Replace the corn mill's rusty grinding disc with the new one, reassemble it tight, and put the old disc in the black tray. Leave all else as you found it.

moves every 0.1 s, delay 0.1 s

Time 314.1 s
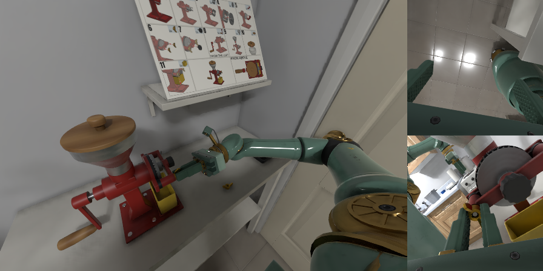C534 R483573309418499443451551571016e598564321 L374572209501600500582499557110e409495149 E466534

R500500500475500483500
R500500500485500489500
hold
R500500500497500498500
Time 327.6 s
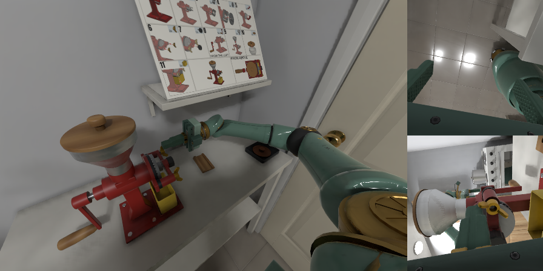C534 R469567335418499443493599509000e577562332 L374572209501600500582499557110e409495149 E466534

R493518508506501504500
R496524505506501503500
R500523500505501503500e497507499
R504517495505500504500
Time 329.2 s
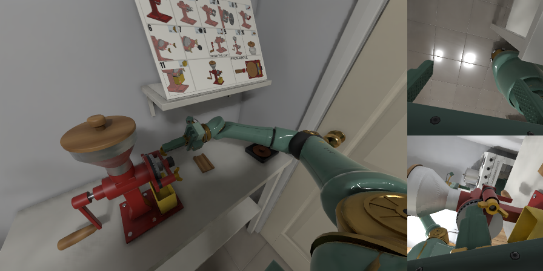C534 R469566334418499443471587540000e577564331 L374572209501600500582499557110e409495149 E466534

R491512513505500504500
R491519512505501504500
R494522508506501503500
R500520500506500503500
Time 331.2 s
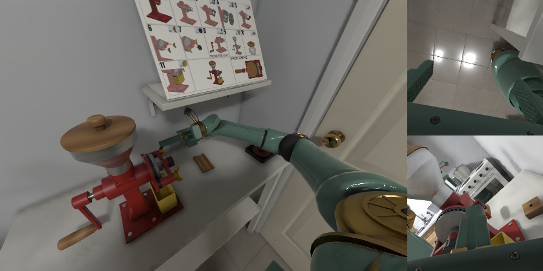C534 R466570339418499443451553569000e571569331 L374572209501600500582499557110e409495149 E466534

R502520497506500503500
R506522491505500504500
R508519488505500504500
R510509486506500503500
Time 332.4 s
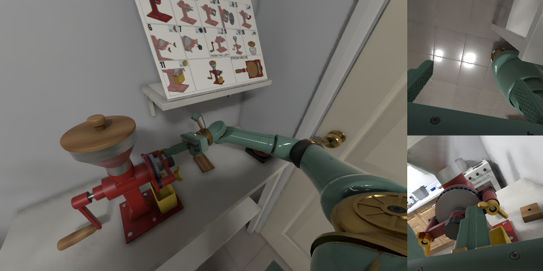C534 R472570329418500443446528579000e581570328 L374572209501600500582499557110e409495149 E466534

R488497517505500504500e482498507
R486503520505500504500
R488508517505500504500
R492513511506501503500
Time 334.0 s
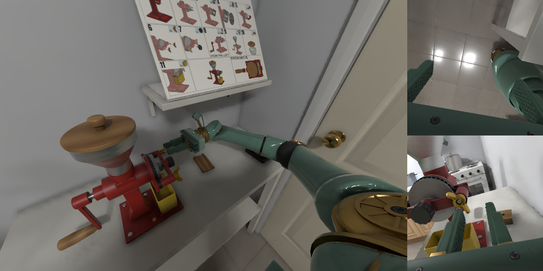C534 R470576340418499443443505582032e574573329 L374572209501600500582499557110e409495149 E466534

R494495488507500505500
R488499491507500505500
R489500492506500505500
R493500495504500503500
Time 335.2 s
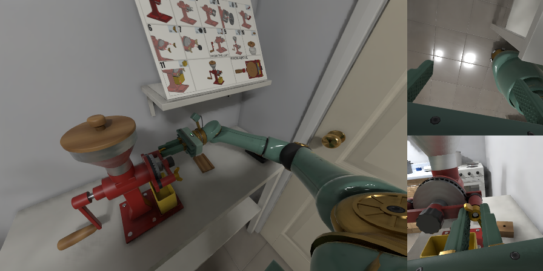C534 R467573333418499443444488582016e575574328 L374572209501600500582499557110e409495149 E466534

R500500500487500491500
R500500499474500482500
R500500499468500478500
R500500499468500477500e502489504
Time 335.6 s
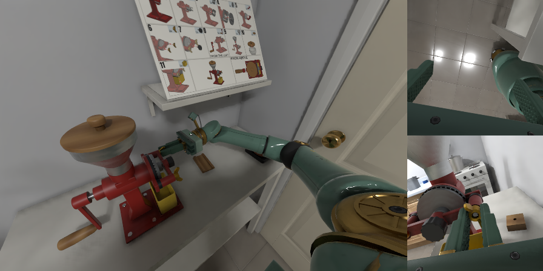C534 R467573333418499443444519581016e575573329 L374572209501600500582499557110e409495149 E466534

R500500499468500477500
R500499499468500478500
R500499499470500480500
R500499499475500483500
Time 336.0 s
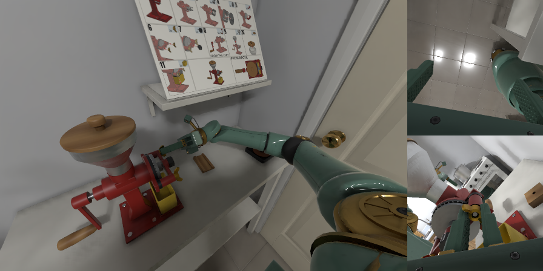C534 R467573333418500443461572557017e576569330 L374572209501600500582499557110e409495149 E466534

R500499499485500490500
R500499499493500496500
R500499499497500498500
hold
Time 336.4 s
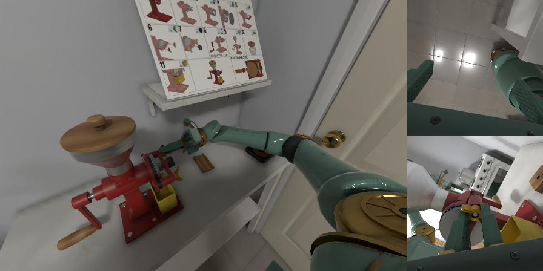C534 R467573333418500443467582548017e576568330 L374572209501600500582499557110e409495149 E466534

R500499499498500499515
hold
hold
R501500500499500499500
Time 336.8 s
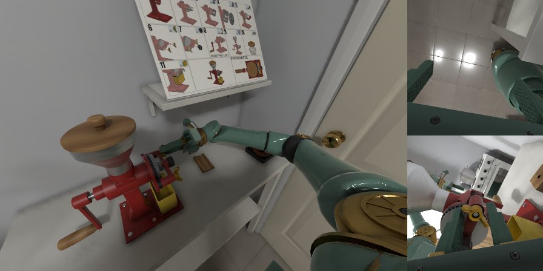C534 R467573333418499443468582546032e576568330 L374572209501600500582499557110e409495149 E466534

R502500501
R508500505
R516499511500500500540
R526500518500500500540
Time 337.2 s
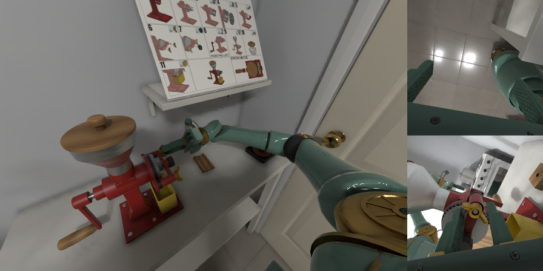C534 R471573335418500443468583546033e578567330 L374572209501600500582499557110e409495149 E466534

R533500523500500500540
R536500524500500500515e514490498
R534500523
R527499518
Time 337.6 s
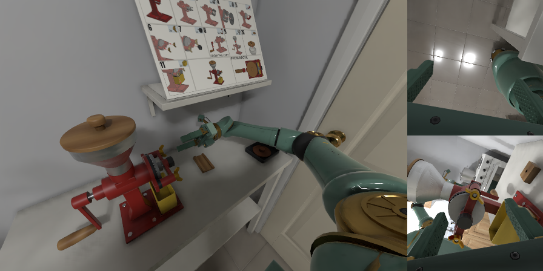C534 R485573345417500444468583546080e584564329 L374572209501600500582499557110e409495149 E466534

R518500512
R509500506
hold
hold
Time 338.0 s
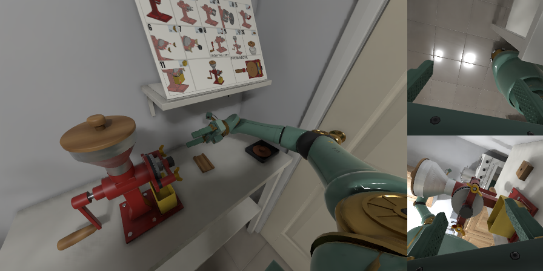C534 R490573349417500444468583546080e585563328 L374572209501600500582499557110e409495149 E466534

hold
hold
hold
hold
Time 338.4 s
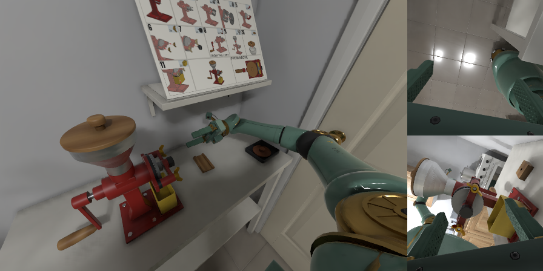C534 R490573349417500444468583546080e585563329 L374572209501600500582499557110e409495149 E466534

hold
hold
hold
hold
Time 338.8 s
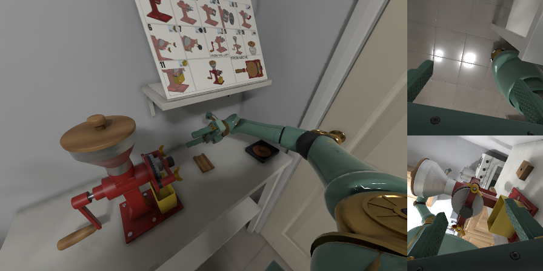C534 R490573349417500444468583546080e585563329 L374572209501600500582499557110e409495149 E466534

done
